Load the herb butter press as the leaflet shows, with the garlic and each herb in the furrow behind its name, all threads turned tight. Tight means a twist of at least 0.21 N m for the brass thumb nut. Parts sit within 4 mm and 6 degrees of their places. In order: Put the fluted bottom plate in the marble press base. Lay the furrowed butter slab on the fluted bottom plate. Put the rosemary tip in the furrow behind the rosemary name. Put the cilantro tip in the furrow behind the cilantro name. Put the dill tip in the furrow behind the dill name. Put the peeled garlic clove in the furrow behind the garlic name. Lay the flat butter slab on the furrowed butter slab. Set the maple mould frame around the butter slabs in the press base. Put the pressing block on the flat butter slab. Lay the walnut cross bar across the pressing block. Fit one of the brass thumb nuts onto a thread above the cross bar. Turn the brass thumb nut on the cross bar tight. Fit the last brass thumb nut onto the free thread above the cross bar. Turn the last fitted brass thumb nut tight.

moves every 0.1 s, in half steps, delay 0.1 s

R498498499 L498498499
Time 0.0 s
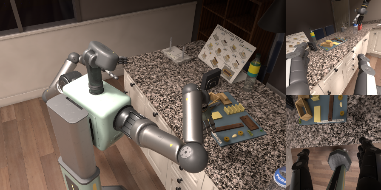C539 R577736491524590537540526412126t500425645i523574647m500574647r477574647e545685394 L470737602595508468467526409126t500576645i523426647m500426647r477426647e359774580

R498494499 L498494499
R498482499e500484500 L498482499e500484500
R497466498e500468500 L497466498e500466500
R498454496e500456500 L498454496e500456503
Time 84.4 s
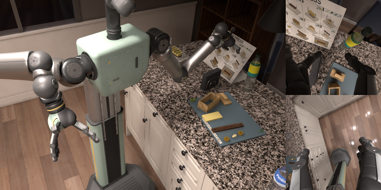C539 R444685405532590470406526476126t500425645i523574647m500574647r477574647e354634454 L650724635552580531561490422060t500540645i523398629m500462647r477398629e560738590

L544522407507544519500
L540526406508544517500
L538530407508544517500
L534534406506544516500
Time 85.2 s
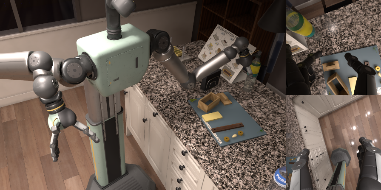C539 R444685405532590470406526476126t500425645i523574647m500574647r477574647e354634454 L666738593542590508499510400060t500540645i523398629m500462647r477398629e570737573

L519548408501544511500
L514550410499544510500
L511552407499544510500
L510554409498544508500
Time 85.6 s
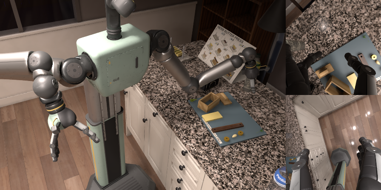C539 R444685405532590470406526476126t500425645i523574647m500574647r477574647e354634454 L670750572534594496465509407060t500540645i523398629m500462647r477398629e572736562

L507556412498544506500
L505556412496542505500
L505556412494542505500
L505556412495542503500
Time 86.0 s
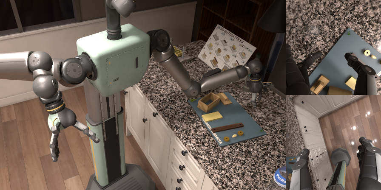C539 R444685405532590470406526476126t500425645i523574647m500574647r477574647e354634454 L672762552526595484436505423060t500540645i523398629m500462647r477398629e572735552

L507556414496542501500
L507554414494542500500
L507550421492538500500
L502542442494528498500
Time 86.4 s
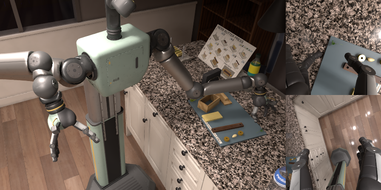C539 R444685405532590470406526476126t500425645i523574647m500574647r477574647e354634454 L673775533517595473415501447060t500540645i523398629m500462647r477398629e574732545

L501532469496516499500
L500516487
L499502498498502499500
hold
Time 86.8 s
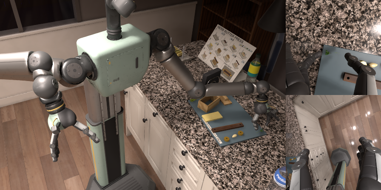C539 R444685405532590470406526476126t500425645i523574647m500574647r477574647e354634454 L674781526515594469410500457060t500540645i523398629m500462647r477398629e576730543

hold
L499510504
L500524506e504500516
L500536506
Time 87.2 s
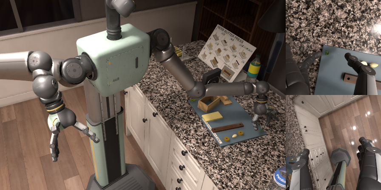C539 R444685405532590470406526476126t500425645i523574647m500574647r477574647e354634454 L674782526514594469410500457060t500540645i523398629m500462647r477398629e576730544

L500538506500502500500
L499534504
L499522502
L498510501
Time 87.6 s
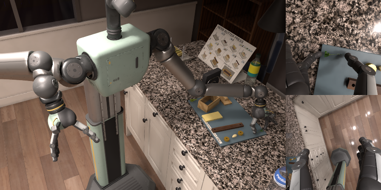C539 R444685405532590470406526476126t500425645i523574647m500574647r477574647e354634454 L674791527514594469409500458060t500540645i523398629m500462647r477398629e577730547

L498502501
hold
hold
Lt500498500m500502500
L498498501501500498500t500495500m500505500
